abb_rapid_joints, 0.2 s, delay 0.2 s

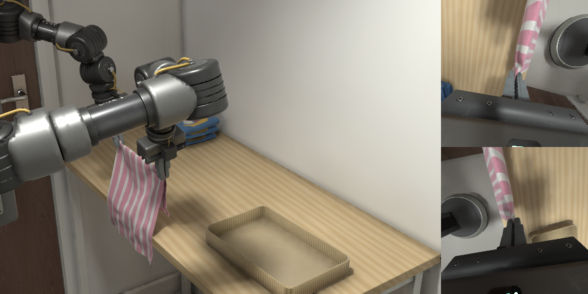R joints 101 22 -104 103 -64 0 89, 552 -91 171, 18 22 -96, 98 -14 15, 3. L joints 103 24 -109 93 -64 8 62, 587 151 171, 13 -16 -98, -98 15 -15, 3. Torso joints 761. Base. Camera -308 -1212 867, 63 66 -41, 73 -69 0
T_ROB_R: MoveAbsJ [101.2,21.6,-104.3,102.9,-63.7,-0.5,89.0], vmax, fine, tool0;
T_ROB_R: g_MoveTo 3.0;
T_ROB_L: MoveAbsJ [103.4,24.0,-109.2,93.5,-64.3,7.7,61.5], vmax, fine, tool0;
T_ROB_L: g_MoveTo 3.2;
Set_torso [760.9];
Set_base [0.0,0.0,0.0];

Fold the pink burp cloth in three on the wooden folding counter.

T_ROB_R: MoveAbsJ [100.4,20.2,-106.3,93.5,-61.7,3.0,82.0], vmax, fine, tool0;
T_ROB_R: g_MoveTo 5.6;
T_ROB_L: MoveAbsJ [102.0,19.8,-110.6,82.2,-63.7,11.2,55.4], vmax, fine, tool0;
T_ROB_L: g_MoveTo 5.2;
Set_torso [762.2];
Set_base [-0.1,0.0,0.0];
